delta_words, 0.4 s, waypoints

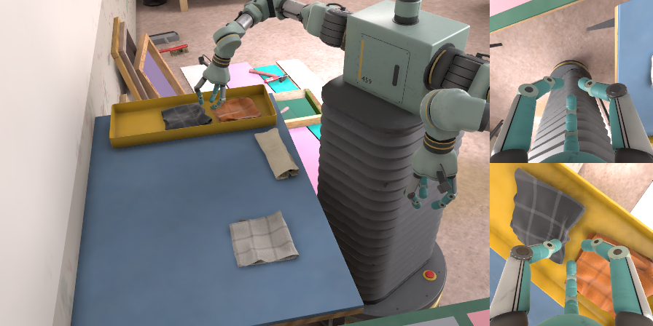R -174 907 1498, -34 94 -6, 91 34 22, 36, tips 0 -26 146, 22 13 146, -23 13 146. L 361 770 811, 0 100 0, -91 0 -42, 27, tips 0 21 146, 18 -11 147, -19 -11 147. Base. Camera 961, -3 62 78, 100 5 0

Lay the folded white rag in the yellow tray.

R right 10 up 56 near 21 tipaway 0 close 1t500500500i500500500m500501500 L right 0 tipaway 0 open 1t500500500i500500500m500500500 B500500500
